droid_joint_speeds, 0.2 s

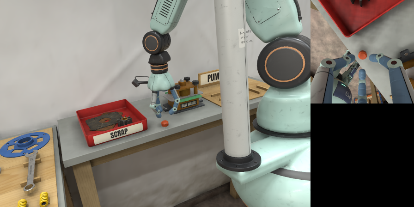R joints -31 17 128 -7 30 98, 303 194 52, -1 0 -100, 49 -87 0, 38, tips 0 -27 147, 24 13 147, -23 13 146. Torso joints 280. Base. Camera -411 515 408, 86 -35 -38, -41 -91 -9

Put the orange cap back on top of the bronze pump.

[0.01, 0.03, 0.00, -0.01, -0.04, 0.00, 0.73, 0.000, 0.000, 0.000, 0.000, 0.000, 0.000, 0.000, 0.000, 0.000, 0.000, 0.000, 0.000, 0.00]
